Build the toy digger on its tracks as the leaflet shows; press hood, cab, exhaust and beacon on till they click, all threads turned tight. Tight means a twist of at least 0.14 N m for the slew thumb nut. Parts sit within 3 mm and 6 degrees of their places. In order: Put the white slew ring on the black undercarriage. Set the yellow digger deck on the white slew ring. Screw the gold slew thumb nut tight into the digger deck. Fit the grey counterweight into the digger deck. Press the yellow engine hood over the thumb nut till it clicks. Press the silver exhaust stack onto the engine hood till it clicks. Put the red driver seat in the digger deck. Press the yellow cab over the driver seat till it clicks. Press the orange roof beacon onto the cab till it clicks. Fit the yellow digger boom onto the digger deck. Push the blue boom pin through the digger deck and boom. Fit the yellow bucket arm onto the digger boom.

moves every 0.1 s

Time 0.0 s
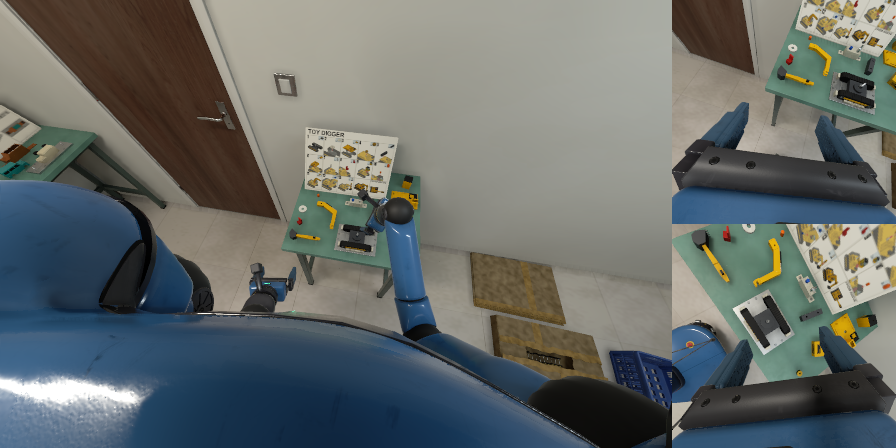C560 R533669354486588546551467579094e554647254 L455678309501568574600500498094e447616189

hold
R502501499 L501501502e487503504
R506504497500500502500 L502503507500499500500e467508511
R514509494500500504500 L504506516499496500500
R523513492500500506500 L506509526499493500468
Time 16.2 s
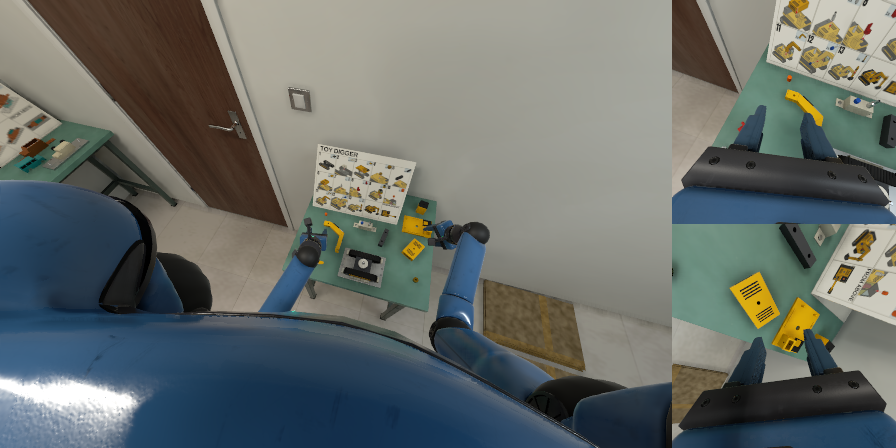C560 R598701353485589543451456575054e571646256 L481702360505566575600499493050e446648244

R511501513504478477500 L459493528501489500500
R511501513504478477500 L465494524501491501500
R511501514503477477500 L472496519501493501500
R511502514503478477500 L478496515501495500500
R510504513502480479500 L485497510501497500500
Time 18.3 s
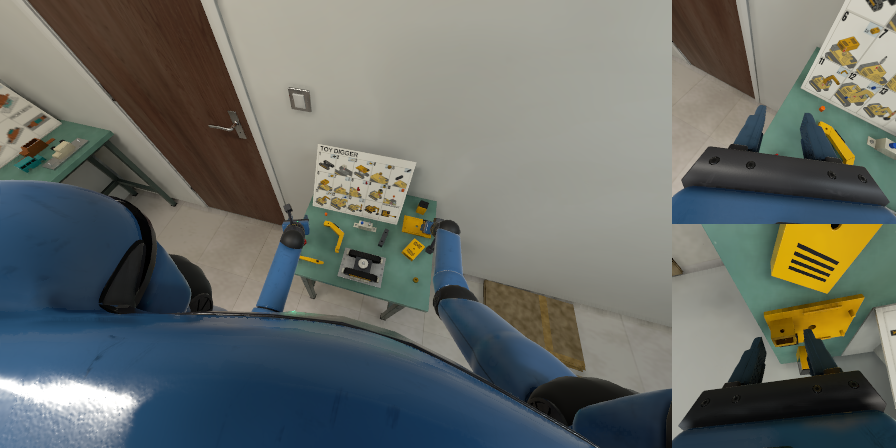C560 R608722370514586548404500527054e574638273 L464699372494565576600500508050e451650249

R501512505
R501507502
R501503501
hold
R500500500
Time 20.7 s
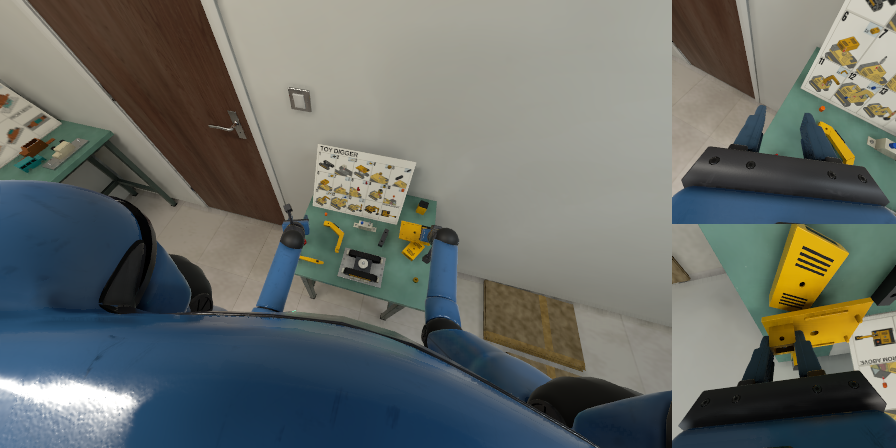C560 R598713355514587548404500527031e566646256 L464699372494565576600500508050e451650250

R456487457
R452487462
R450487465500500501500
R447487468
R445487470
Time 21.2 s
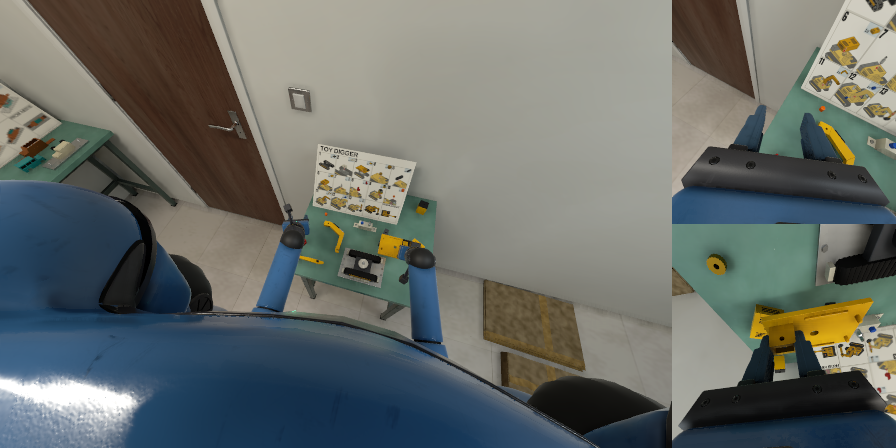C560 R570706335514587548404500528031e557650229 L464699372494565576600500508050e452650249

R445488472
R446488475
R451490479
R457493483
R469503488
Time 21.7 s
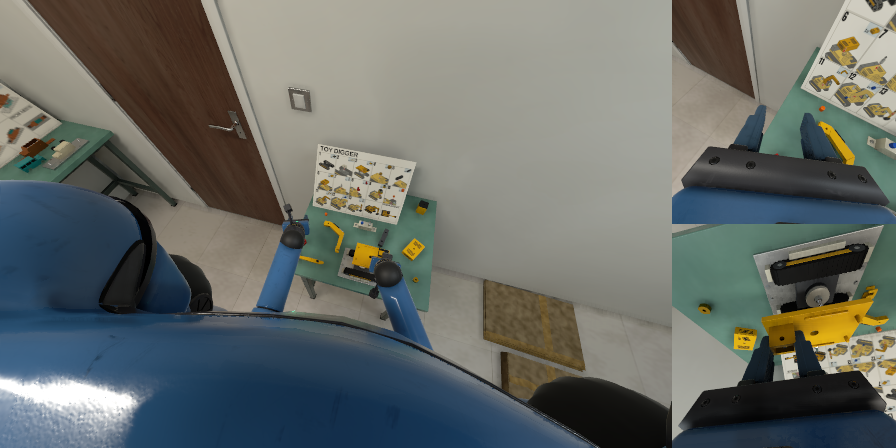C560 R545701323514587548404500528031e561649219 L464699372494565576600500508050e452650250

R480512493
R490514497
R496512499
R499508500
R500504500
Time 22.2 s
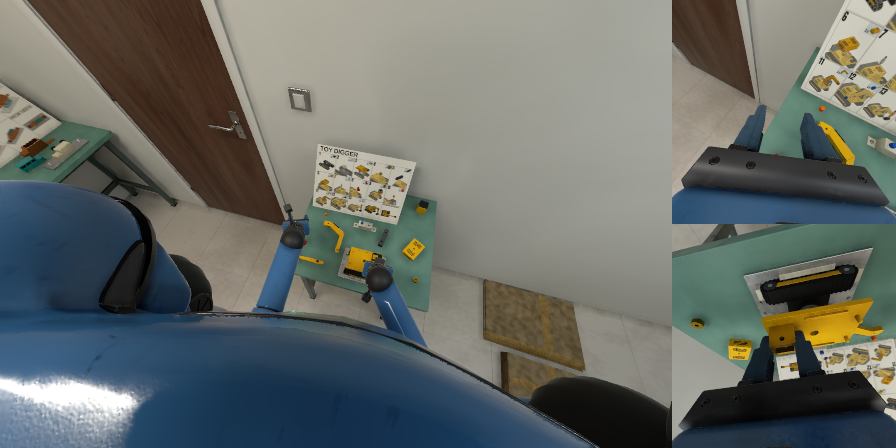C560 R541707322513587548404500527031e562649219 L464699372494565576600500508050e452650249

hold
hold
hold
R499502500
R499505500
R499507500
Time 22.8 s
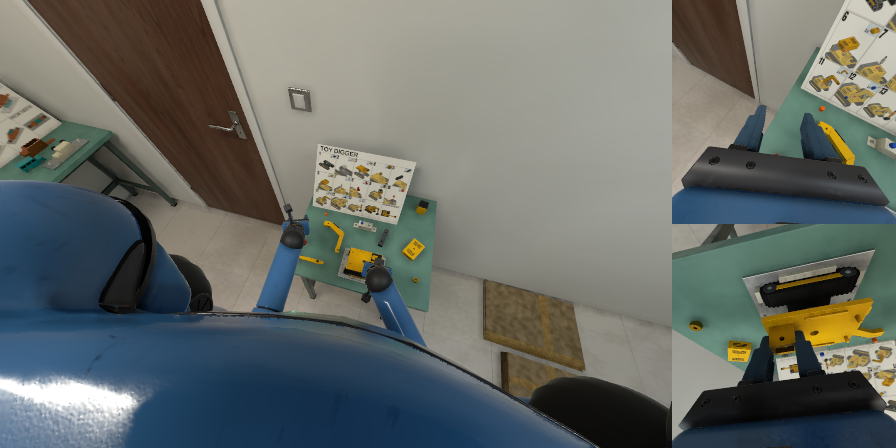C560 R541709322513587548404500527031e562649220 L464699372494565576600500508050e452650249

R500508500
R500507500
R500504500
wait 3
R500500500
hold
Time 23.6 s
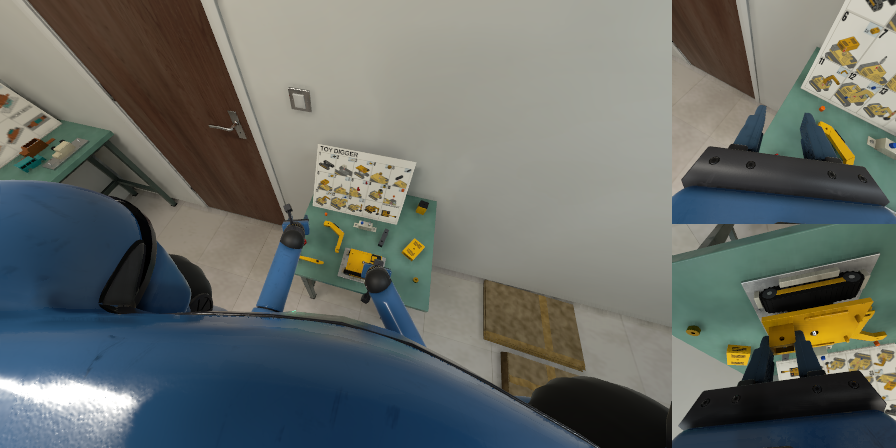C560 R541711322513587548404500527031e562649220 L464699372494565576600500508050e452650249

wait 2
R500500500500501500500
R500501500
R500503500
R500504500
R500504500
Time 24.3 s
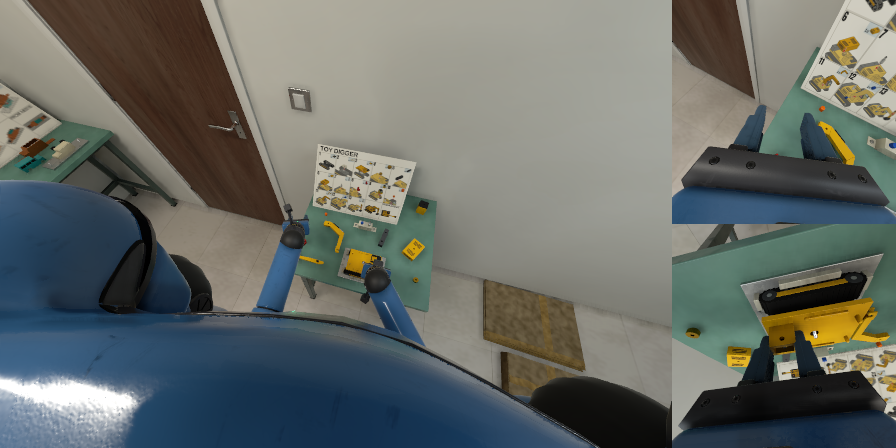C560 R541713322514587547404500528031e561650221 L464699372494565576600500508050e452650249

R499505499
R499504499
R500502500
hold
hold
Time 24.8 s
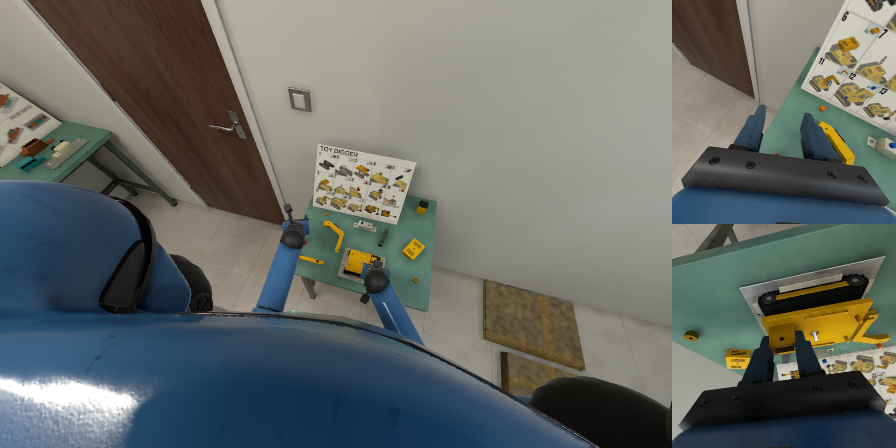C560 R541714322514587548404499528031e561650221 L464699372494565576600500508050e452650250

R500501500499500499510
hold
hold
R500501499500500500500
hold
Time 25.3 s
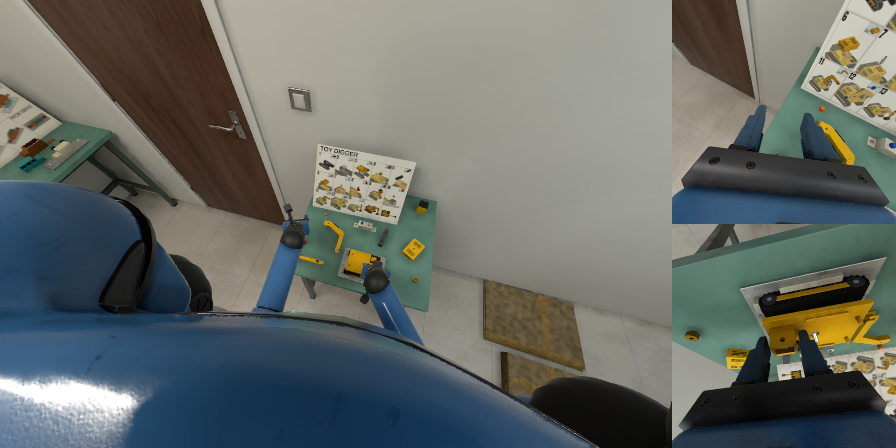C560 R541714322514587547404500528041e561650221 L464699372494565576600500508050e452650250

hold
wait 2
R500495499
R500489497
R501482494499500500500
R505477492497500501503
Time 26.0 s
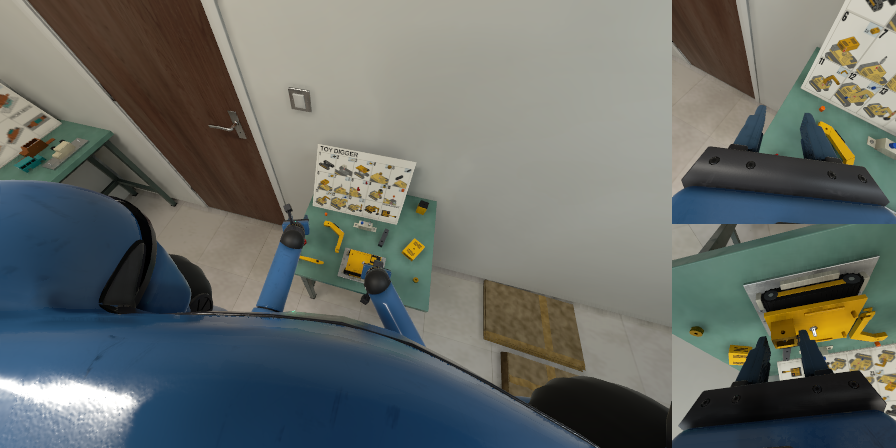C560 R541710320514587547404500528041e562649219 L464699372494565576600500508050e452650249

R520480492493500502500
R537488493488500503500
R548495494485500504500
R552499495482500505500
R554500495481500505500
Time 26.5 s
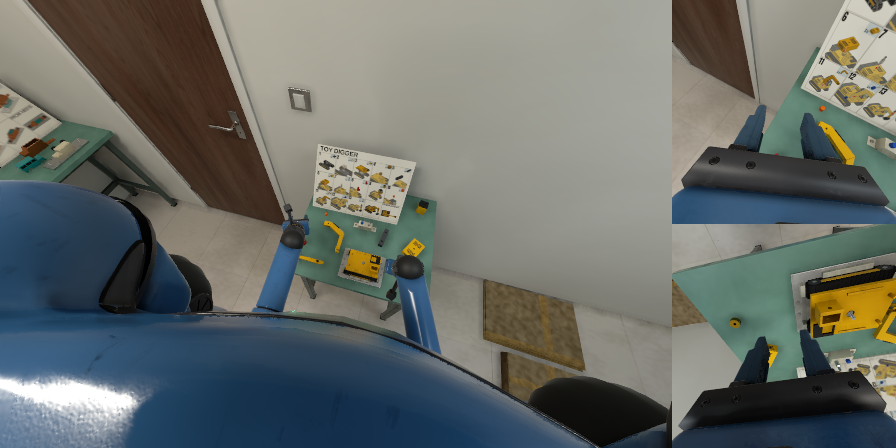C560 R561704317507596525404500528044e558650222 L464699372494565576600500508050e452650250

R553501495482500505500
R547503495485500504500
R539506496488500502500
R527513497493501501500
R515518499497501500500
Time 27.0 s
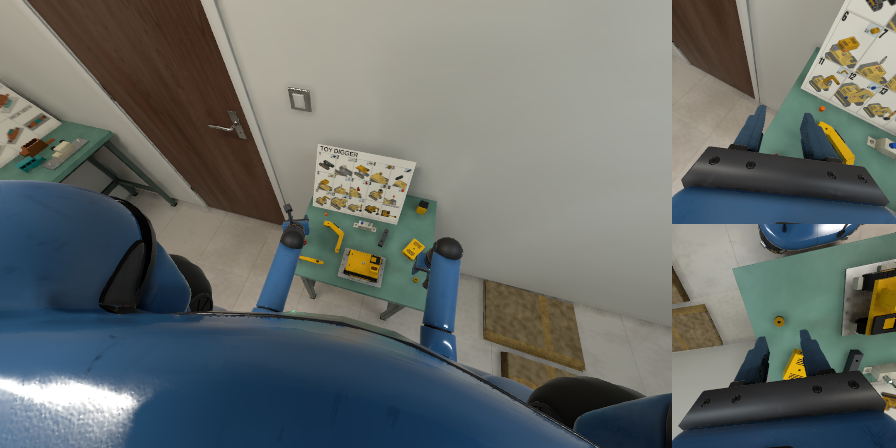C560 R583707314500600501404499528044e559650237 L464699372494565576600500508050e451650249

R506516499498500499500
R502510500
R500506501
R500503500
hold
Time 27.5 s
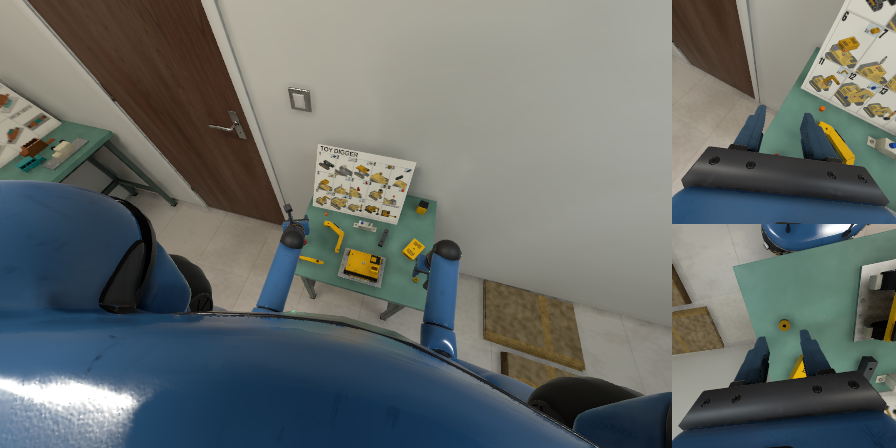C560 R585713314500600499404501528044e560650239 L464699372494565576600500508050e452650249

hold
R500500500
hold
R500501500
R500504500
R500508501
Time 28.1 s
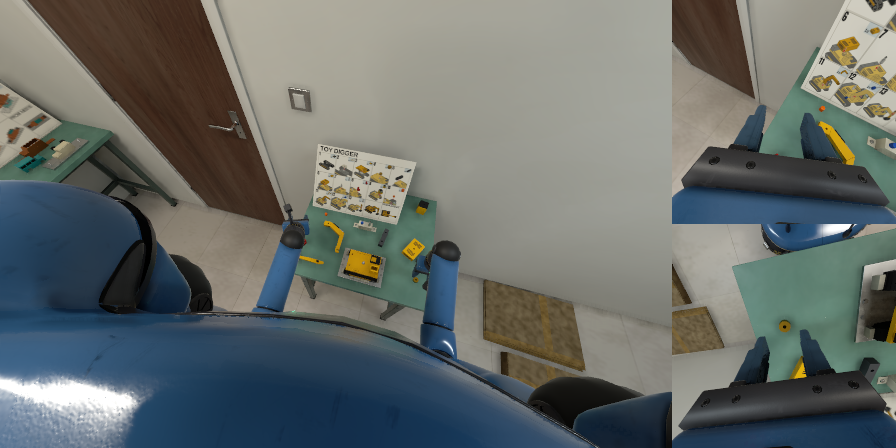C560 R585714314500600499404501528044e560650239 L464699372494565576600500508050e452650249

R500516501
R500523501
R500524500
R500522500
R500518500
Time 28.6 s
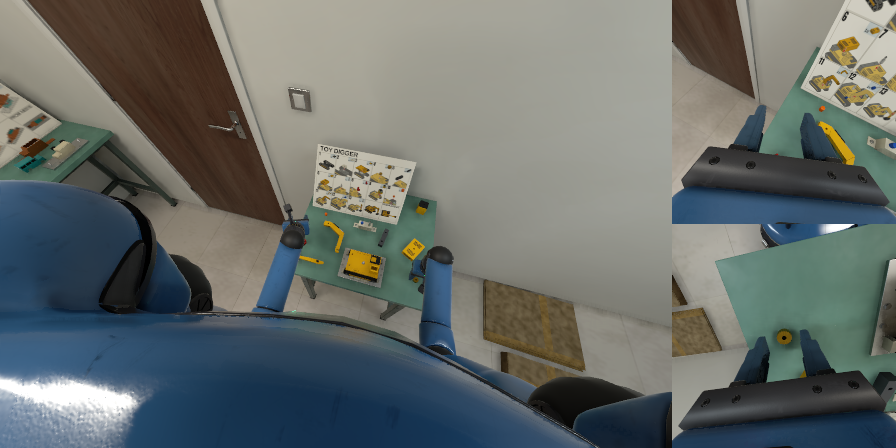C560 R585726314500600499404501528044e561650241 L464699372494565576600500508050e452650249

R500513500
R500509500
R500505500
R500502500
hold
R500500500
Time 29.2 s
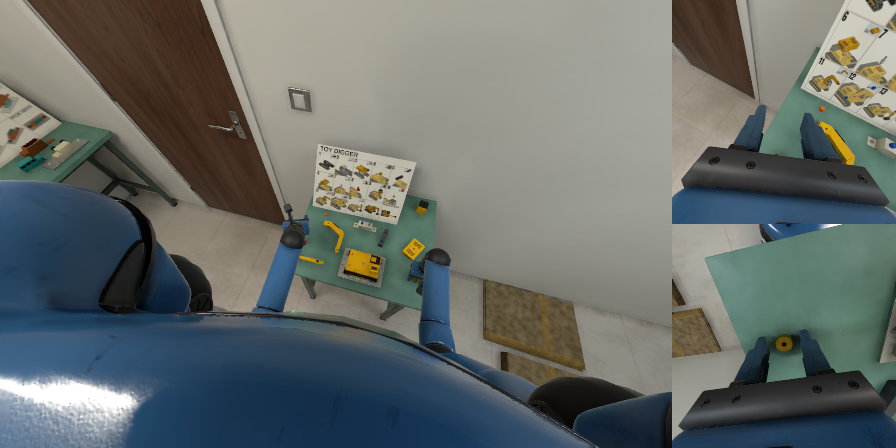C560 R585730315500600499404501528044e561649242 L464699372494565576600500508050e452650249

R500500500500500500466
hold
hold
hold
hold
hold
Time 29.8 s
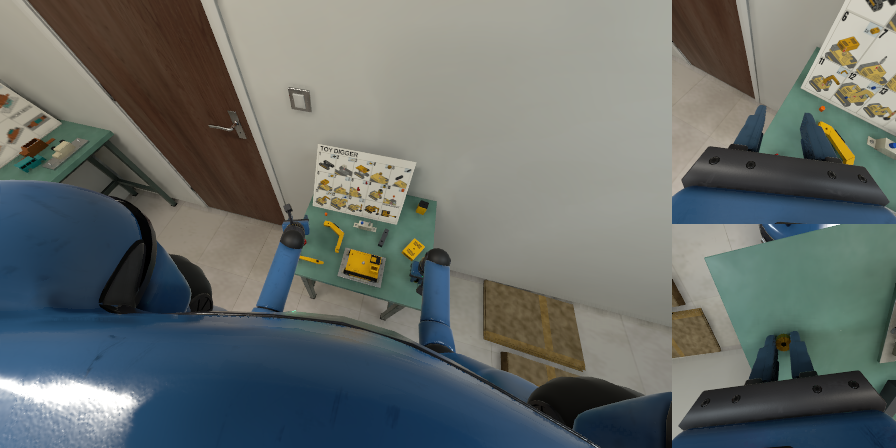C560 R585730315500600499404501528020e561649242 L464699372494565576600500508050e452650249

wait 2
R500494499
R498487500500499500500
R493480505500493500500
R486475510500485500500
R475478517500477500500
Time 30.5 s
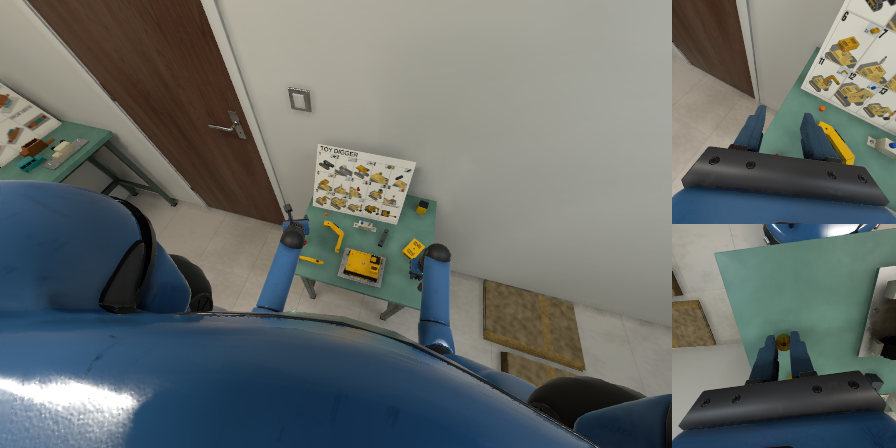C560 R582722317501600500401501517020e560650241 L464699372494565576600500508050e451650250

R466484523500471500500
R464486523500468500500
R465487520500468501500
R465488518500468501500
R465488515500468500500
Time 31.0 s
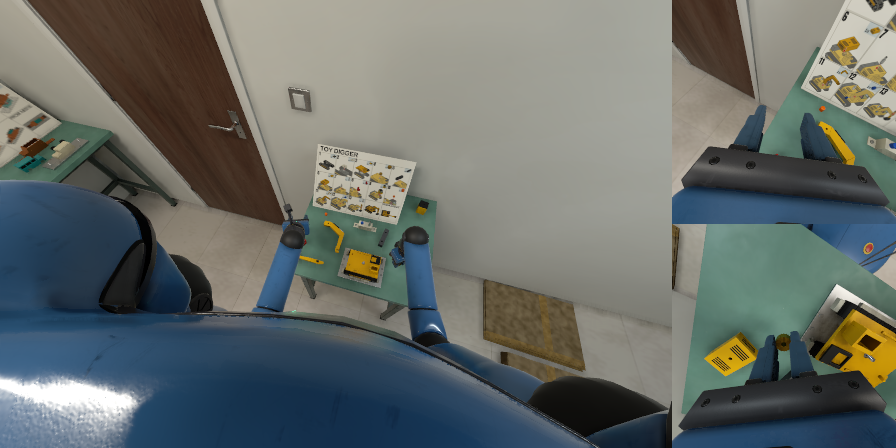C560 R563714328501600500409501458020e558648249 L464699372494565576600500508050e452650249

R464487512500468500500
R462487510500468500500
R460487506500468500500
R460487501500470501500
R462488495500474501500
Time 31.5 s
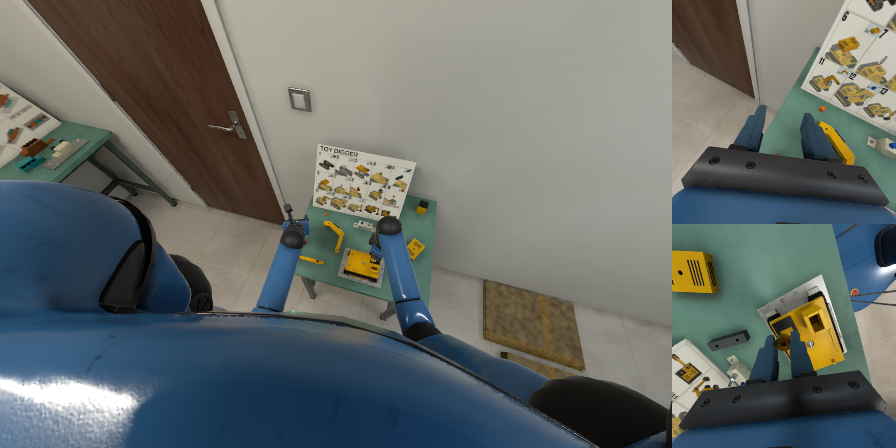C560 R542707332501600501450501414020e554647253 L464699372494565576600500508050e452650249

R466492491500478500500
R477503491500486500500
R488513494500492500500
R495516498
R499513500
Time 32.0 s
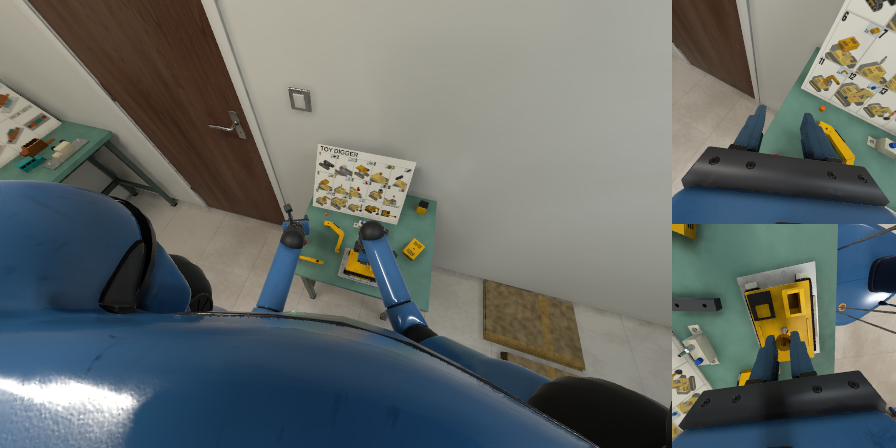C560 R530710329501600501473501404020e551647252 L464699372494565576600500508050e452650250

R500507500
R501503500
R500501500
R500500500
hold
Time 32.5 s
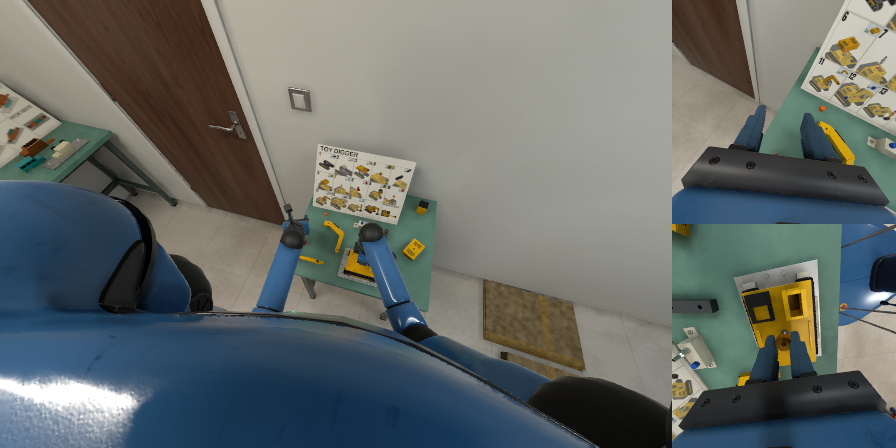C560 R530712329501600501472501404020e551647252 L464699372494565576600500508050e452650250

hold
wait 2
R499500499499500501500
R499502499
R500504499
R500505500
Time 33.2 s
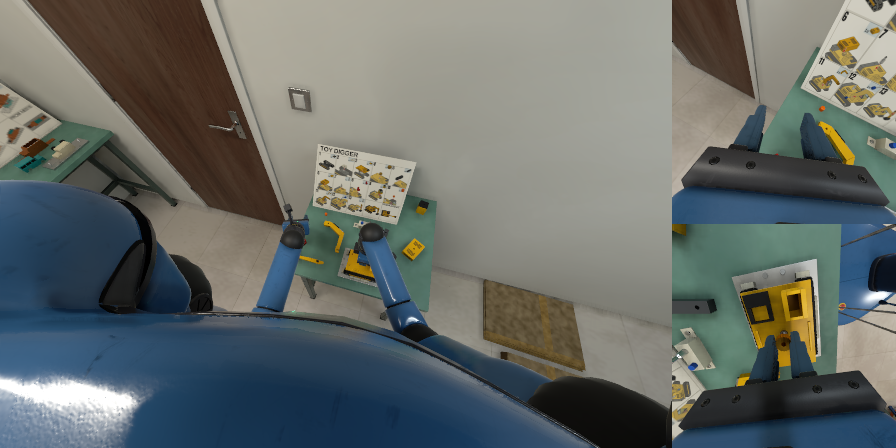C560 R530713329500600500472500404020e551647252 L464699372494565576600500508050e452650249

R500505500
R500505500
R500505499
R500505499
R500505500
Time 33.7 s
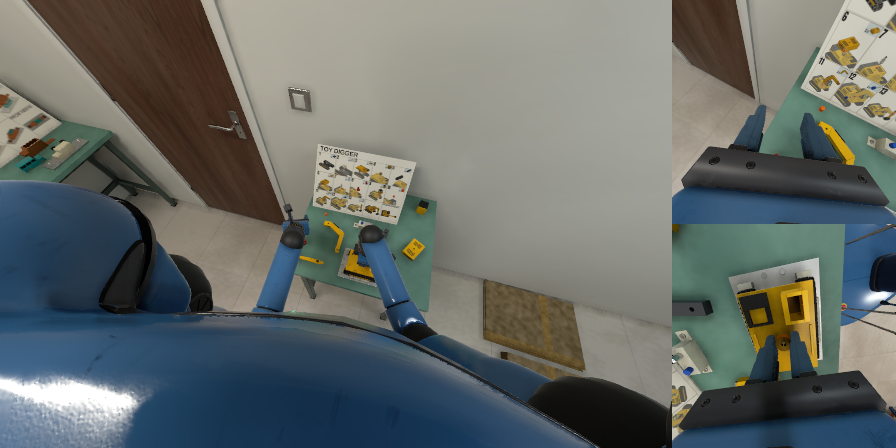C560 R530716329500600500472500404020e551647253 L464699372494565576600500508050e452650249

R500504500
R500500500
hold
hold
hold
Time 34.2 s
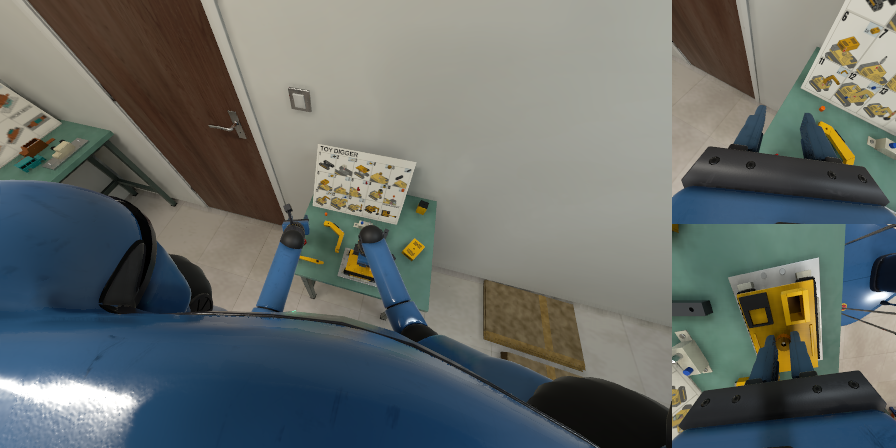C560 R530716329500600500472500404020e551647252 L464699372494565576600500508050e452650249

hold
hold
R500500500500521500500
R500500500501542500500
R500500500501549500500
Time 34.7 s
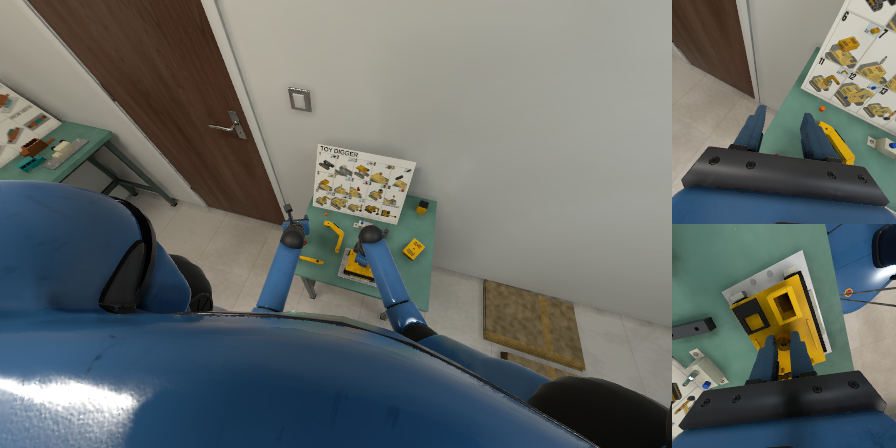C560 R530716329500600500444501417020e551647252 L464699372494565576600500508050e452650249

R500500500500550500500
R500500500501550500500
R500500500501550500500
R499500499501550500500
R499500500501551500500
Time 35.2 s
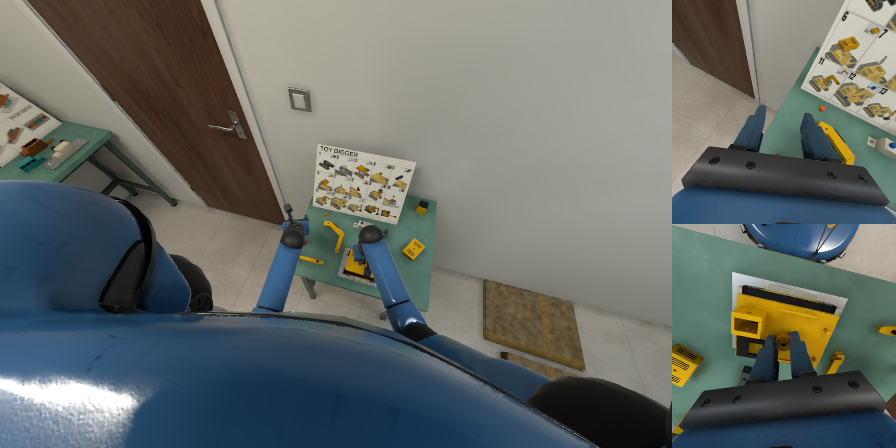C560 R530716329501600501400501498020e551647252 L464699372494565576600500508050e451650249

R499500499500551501500
R499500499500550501500
R499500499500550501500
R499500499501550501500
R499500499501550501500
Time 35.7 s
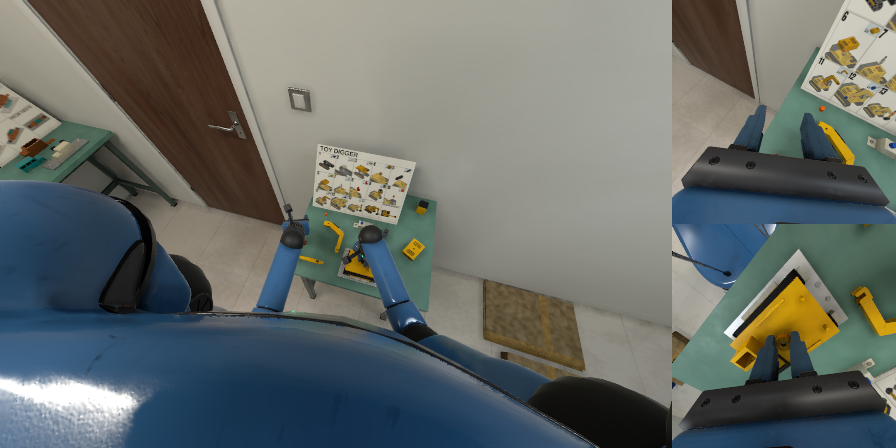C560 R530716329501600500442500581020e551647252 L464699372494565576600500508050e451650249

R499500500501550501500
R499500500501551501500
R499500500501551501500
R498500500501550500500
R498500501501549500500
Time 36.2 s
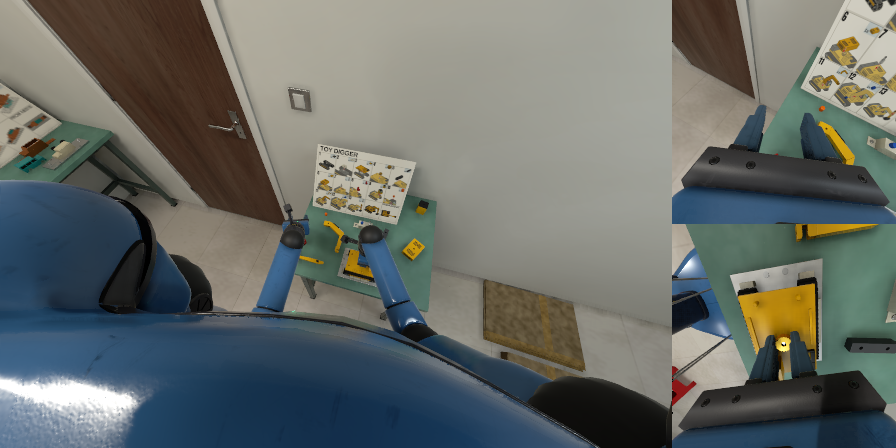C560 R530716329501600500534500594020e551647253 L464699372494565576600500508050e451650250

R499500501501543501500
R499500501501536500500
R499500501501527500500
R499500501501518500510
R499500501501510500505
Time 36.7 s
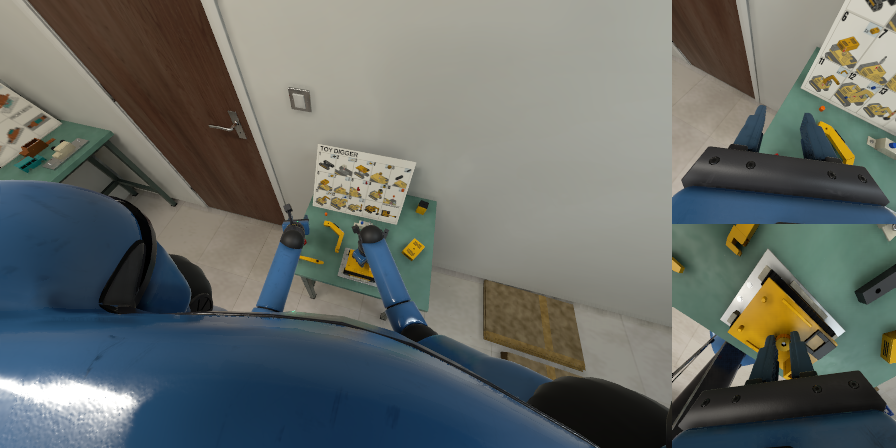C560 R530716329501600500582500558020e551647253 L464699372494565576600500508050e451650250

hold
hold
hold
hold
hold
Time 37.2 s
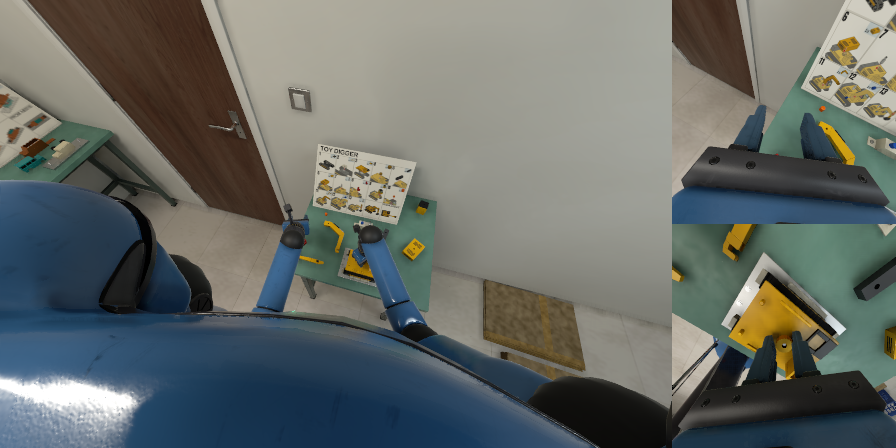C560 R530716329501600500584499555025e551647252 L464699372494565576600500508050e452650249

hold
R500500500500477500500
R500500500500455500500
R500499500500448500500
R500499500500447499500
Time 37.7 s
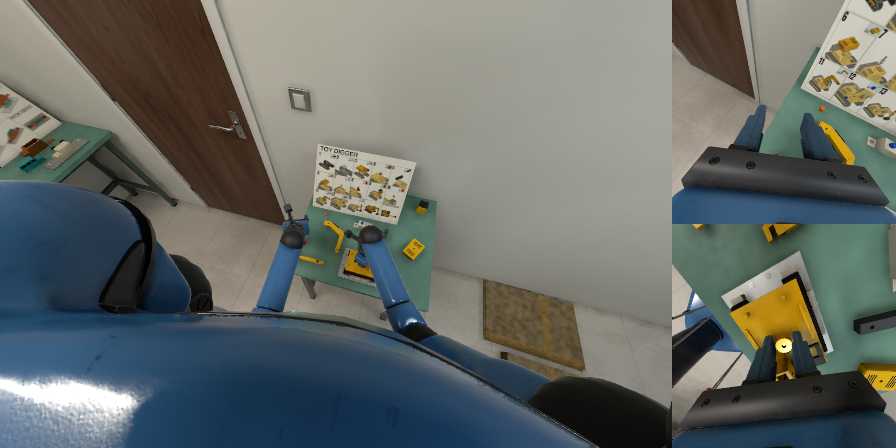C560 R530716329500600501543499590025e551647252 L464699372494565576600500508050e452650249

R500500500500447499500
R500500500499447500500
R500500500499447500500
R500499500500447500500
R500500500500447500500
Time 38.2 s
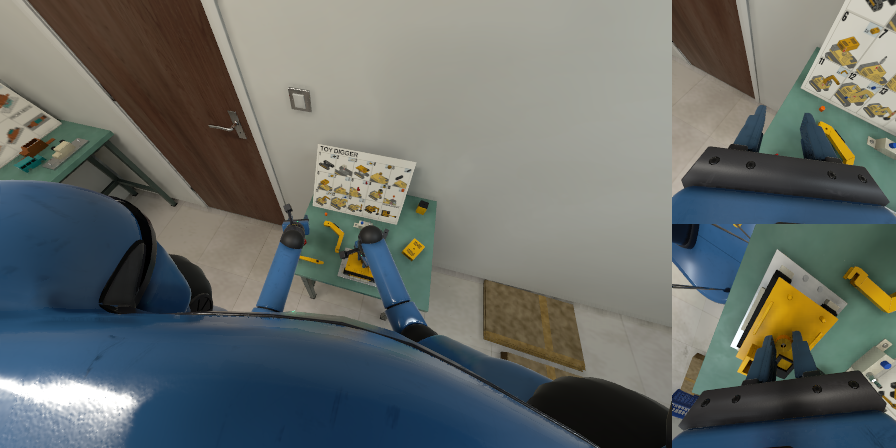C560 R530716329501600501446500584025e551647252 L464699372494565576600500508050e452650249

R500500500500447500500
R500499500500447499500
R500499500500447499500
R500500500499447500500
R500500500499447500500
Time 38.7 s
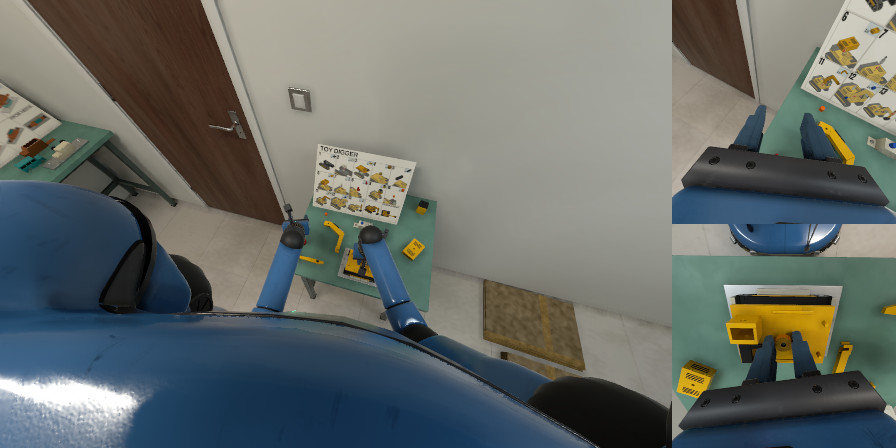C560 R530716329500600501400500499025e551647252 L464699372494565576600500508050e452650250

R500500500500447500500
R500500499500447500500
R500500499500447499500
R500499500500447499500
R500499500500447500500
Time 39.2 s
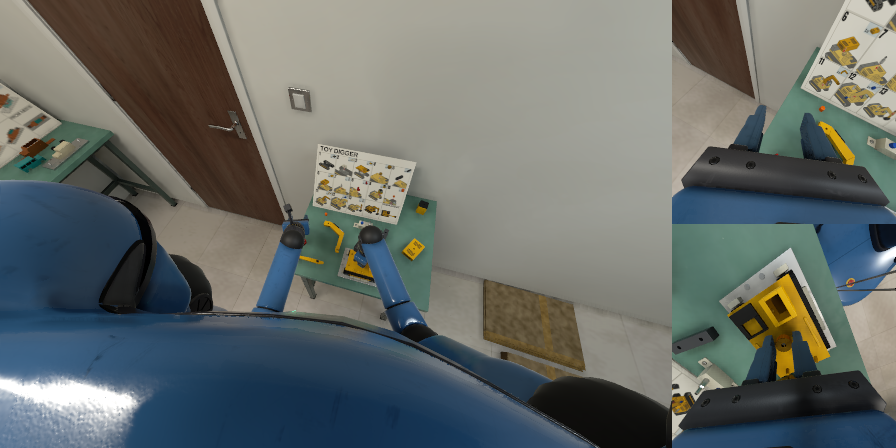C560 R530716329500600500449501414025e551647252 L464699372494565576600500508050e452650250

R500500500500447500500
R500500500500447500500
R500500500499447499500
R500499500500447499500
R500499500500446500500
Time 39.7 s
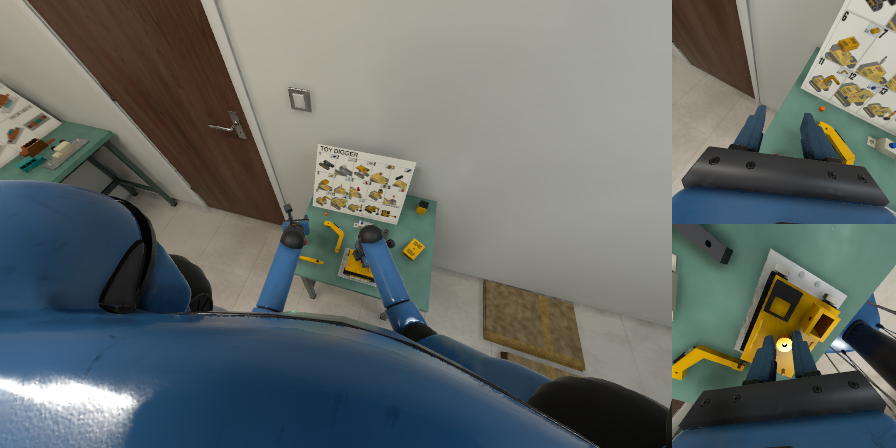C560 R530716329501600500546500411025e551647253 L464699372494565576600500508050e452650249

R500500500500447500500
R500500500500449500500
R500500499500455500500
R500500499500463500500
R500500500500473500500
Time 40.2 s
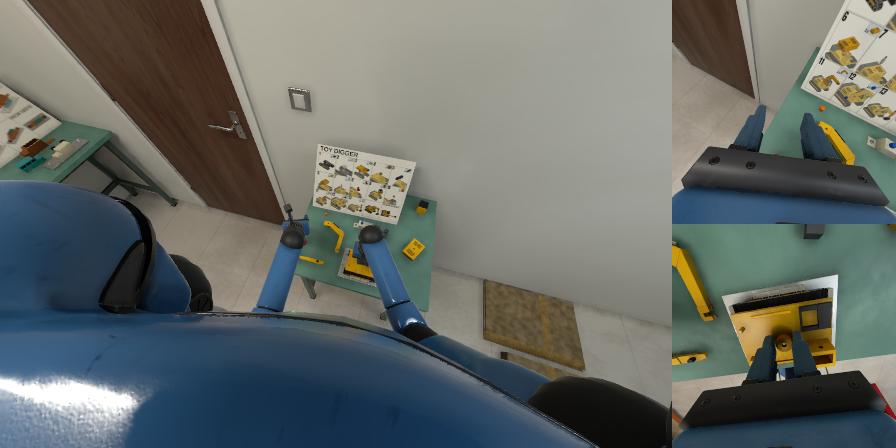C560 R530716329500600500598500480025e551647252 L464699372494565576600500508050e452650249

R500499500500482500500
R500499500500491500500
hold
hold
R500500500500500500475
hold
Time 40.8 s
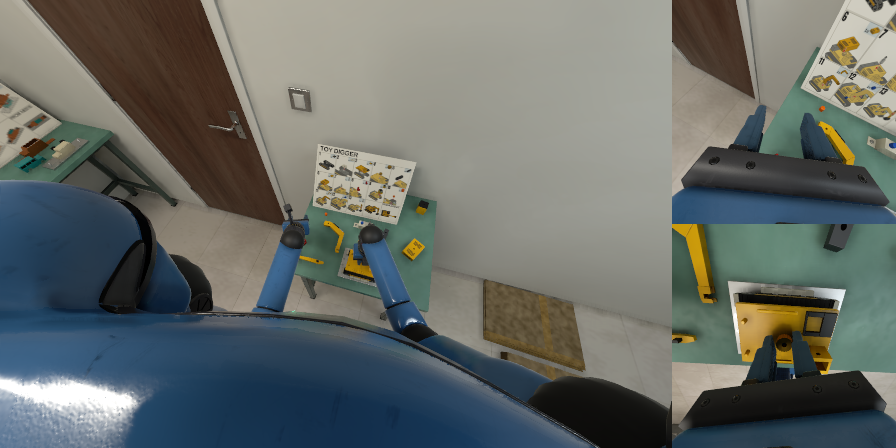C560 R530716329500600500600500497025e551647252 L464699372494565576600500508050e452650249

hold
hold
R500500500500504500500
R500500500500523500500
R500500500500542500500
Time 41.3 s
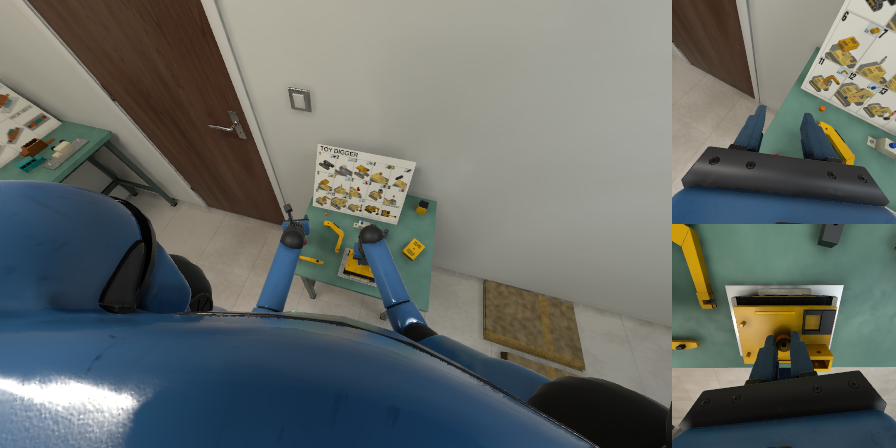C560 R530716329500600500598500482020e551647252 L464699372494565576600500508050e452650250

R500500500500551500500
R500500500500553500500
R500500500500553500500
R500500500500553500500
R500500500501553500500
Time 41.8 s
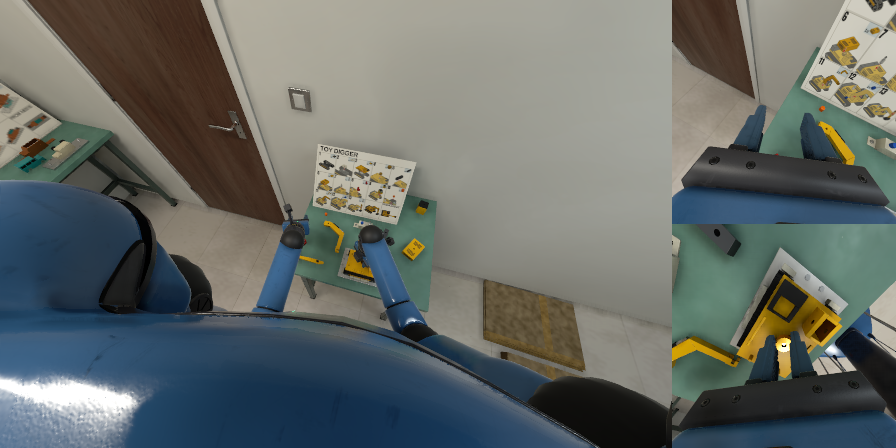C560 R530716329500600500538500408020e551647253 L464699372494565576600500508050e452650250

R500500500501553500500
R500500500501553500500
R500500500501553500500
R500500501501553500500
R500500501501553500500
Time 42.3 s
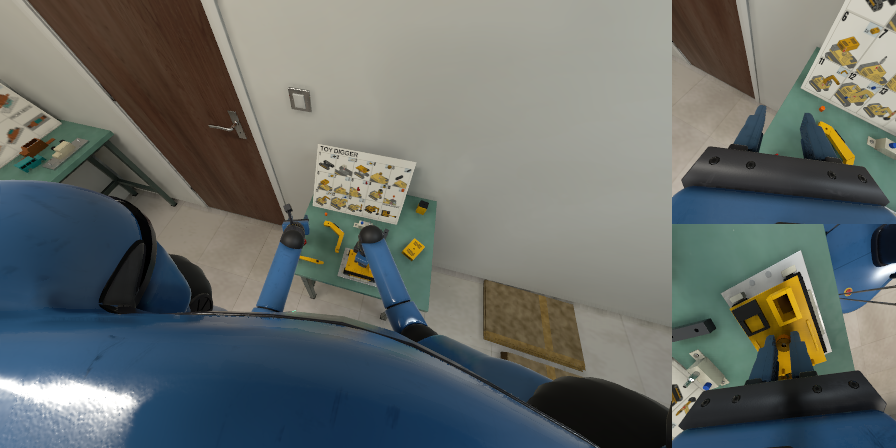C560 R530716329500600500442500419020e551647253 L464699372494565576600500508050e452650249

R500500500501553500500
R500500500501553500500
R500500500501553500500
R500500500501553500500
R500500500501554500500
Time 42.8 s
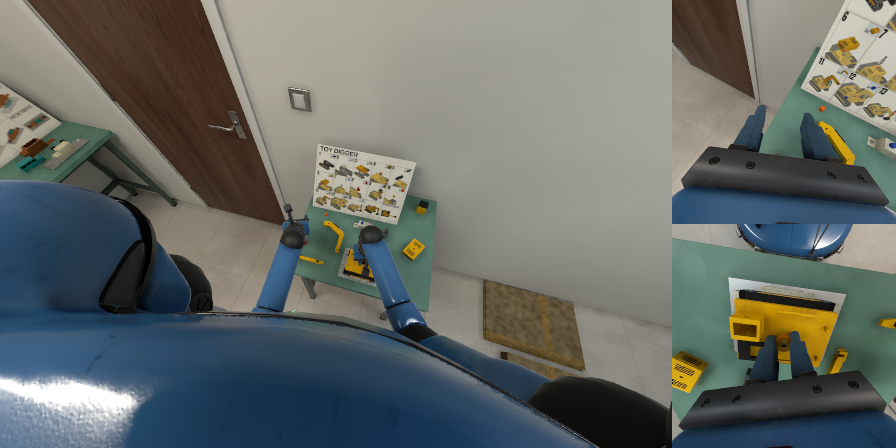C560 R530716329500600501400500506020e551647252 L464699372494565576600500508050e452650249

R500500500500554500500
R500500500500553500500
R500500500501553500500
R500500500501553500500
R500500500500553501500
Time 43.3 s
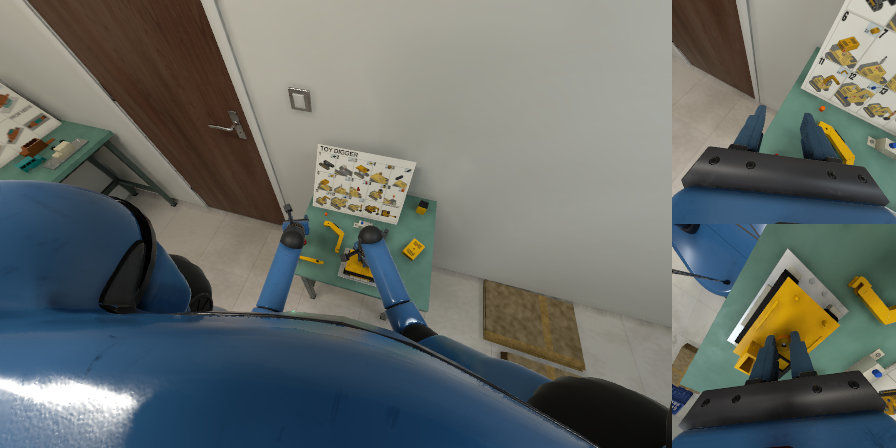C560 R530716329501600500453500588020e551647252 L464699372494565576600500508050e452650249

R500500500501553501500
R500500500501553500500
R500500500501553500500
R500500500501552500500
R500500500501545500500
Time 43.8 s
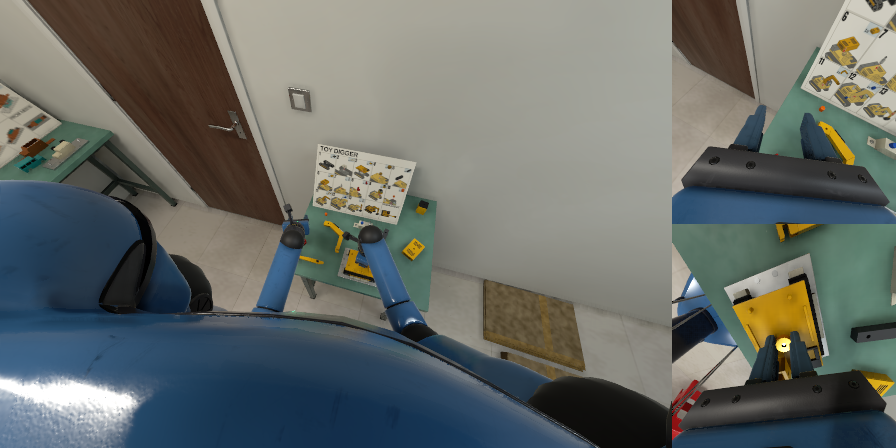C560 R530716329501600500550500587020e551647253 L464699372494565576600500508050e452650249

R500500500501537500500
R500500500501527500500
R500500500501518500510
R500500500500510500505
hold
